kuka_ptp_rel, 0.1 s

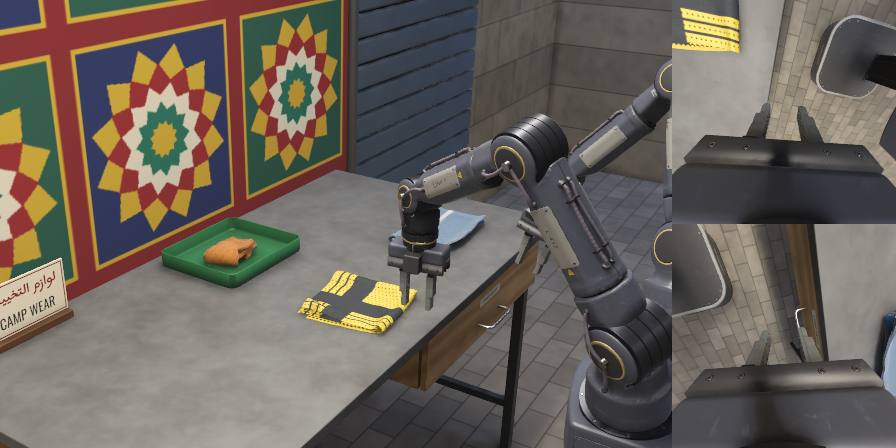R joints 33 19 14 119 -25 27 -84, 413 -310 875, 24 12 -96, 96 -15 22, 38. L joints -22 36 -6 91 -18 60 -56, 487 104 940, -1 0 -100, -99 -13 1, 39. Torso joints 490. Base. Camera -173 1402 1714, 50 -77 -39, -83 -55 1

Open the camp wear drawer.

R: PTP_REL {A1 8.38, A2 3.91, A3 5.05, A4 -0.61, A5 2.02, A6 -4.07, A7 -8.83}
L: PTP_REL {A1 0.33, A2 2.68, A3 0.33, A4 -3.53, A5 0.23, A6 0.70, A7 -0.44}
L: GRIP(43.6)
